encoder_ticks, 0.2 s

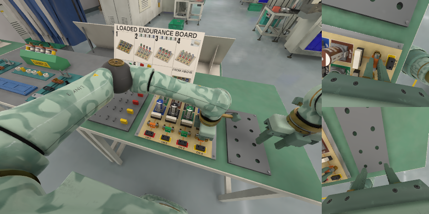R joints 81 62 -76 119 120 -114 94, 418 -284 103, 0 0 -100, 0 -100 0, 49. L joints 90 2 -100 88 108 -89 24, 419 -78 34, 1 -9 -100, -100 0 -1, 13. Torso joints 323. Base. Head 17 50. Camera 146 23 495, 62 19 -76, 29 -96 0
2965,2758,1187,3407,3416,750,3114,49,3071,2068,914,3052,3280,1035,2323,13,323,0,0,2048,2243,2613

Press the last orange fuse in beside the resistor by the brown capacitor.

2965,2758,1187,3407,3416,750,3115,49,3086,2028,892,3012,3318,993,2339,0,323,0,0,2048,2243,2613
